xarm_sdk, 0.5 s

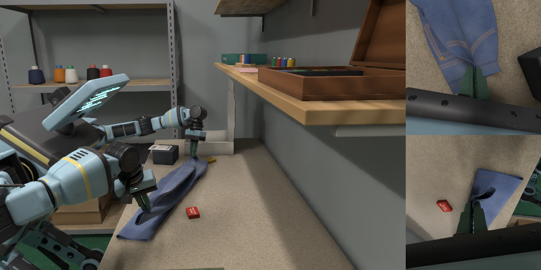R 504 -195 107, 14 37 -92, -93 -26 -25, 4. L 575 386 74, -13 -29 -95, -72 68 -11, 4. Base. Camera 756 -986 561, -9 96 -27, 100 9 -1
right.set_servo_cartesian([504.3, -195.5, 107.3, -164.7, 17.7, -69.5])
right.set_gripper_position(31)
left.set_servo_cartesian([575.5, 385.9, 74.3, -173.3, -17.5, -135.2])
left.set_gripper_position(34)
base.move(0.0, 0.0, 0.0)

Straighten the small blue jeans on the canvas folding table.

right.set_servo_cartesian([462.0, -194.1, 72.2, -160.4, 17.9, -62.8])
right.set_gripper_position(17)
left.set_servo_cartesian([558.6, 388.2, 53.6, -171.2, -17.1, -144.4])
left.set_gripper_position(10)
